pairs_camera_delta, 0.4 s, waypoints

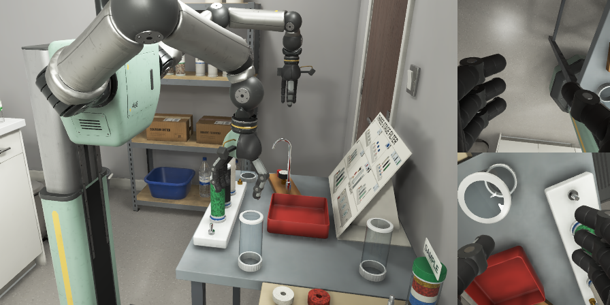R 26 85 910, -6 93 37, -88 -22 42, 74, tips 0 -46 145, 23 45 147, 0 46 147, -23 45 147. L 245 -210 1523, 0 94 33, -9 33 -94, 52, tips 0 36 145, 23 -33 147, 0 -34 146, -23 -34 146. Base. Camera 1429, 0 -94 -34

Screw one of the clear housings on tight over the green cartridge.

R: position x=+26 y=+28 z=-42 rotation rx=-0.6 ry=-35.6 rz=-14.1 grip=+1 thumb thumb_x=+0 thumb_y=+0 thumb_z=+0 index index_x=+0 index_y=+1 index_z=+0 middle middle_x=+0 middle_y=+0 middle_z=+0 ring ring_x=+0 ring_y=+0 ring_z=+0 | L: position x=+0 y=+0 z=+0 grip=+1 thumb thumb_x=+0 thumb_y=+1 thumb_z=+0 index index_x=+0 index_y=+0 index_z=+0 middle middle_x=+0 middle_y=+0 middle_z=+0 ring ring_x=+0 ring_y=+0 ring_z=+0 | base forward=+0 left=+0 turn_left=+0.0
